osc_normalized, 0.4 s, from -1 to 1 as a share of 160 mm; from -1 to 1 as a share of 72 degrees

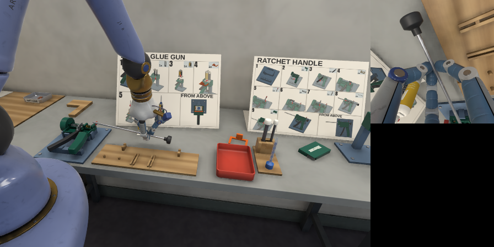R 387 -221 52, 20 -3 -98, -40 91 -11, 3, tips 0 -8 147, 11 7 147, -8 4 146. Base. Camera -222 -314 443, 86 -5 -50, -4 -100 2

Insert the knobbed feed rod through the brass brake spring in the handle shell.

[0.183, 0.014, -0.078, -0.105, 0.015, -0.025, 1.00, 0.000, 0.000, 0.000, 0.000, 0.000, 0.000, 0.000, 0.000, 0.000, 0.000, 0.000, 0.000]
